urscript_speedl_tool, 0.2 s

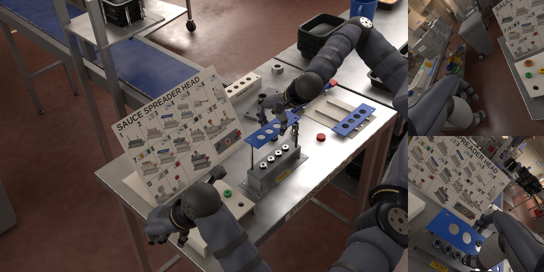R 130 886 1036, -2 100 2, -68 -2 73, 52, tips 15 12 124, 23 79 125, 6 79 125, -10 42 56, -22 42 51. L -146 822 599, 0 100 0, 88 0 -48, 14, tips 15 -26 124, 15 -67 125, 6 -43 75, -10 -40 66, -21 -39 60. Base. Camera 1070, -6 66 75, 100 9 0

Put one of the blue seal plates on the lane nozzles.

speedl(in_tool([0.016, -0.049, 0.015, 0.00, 0.00, 0.00]), a=5) # right
rq_move(157) # right
set_thumb([0.000, 0.000, 0.000]) # right
set_index([0.000, 0.000, 0.000]) # right
set_middle([0.000, 0.000, 0.000]) # right
set_ring([0.000, 0.000, 0.000]) # right
set_little([0.000, 0.000, 0.000]) # right
speedl(in_tool([0.000, 0.000, 0.000, 0.00, 0.00, 0.00]), a=5) # left
rq_move(218) # left
set_thumb([0.000, 0.000, 0.000]) # left
set_index([0.000, 0.000, 0.000]) # left
set_middle([0.000, 0.000, 0.000]) # left
set_ring([0.000, 0.000, 0.000]) # left
set_little([0.000, 0.000, 0.000]) # left
set_base([0.000, 0.000, 0.00])
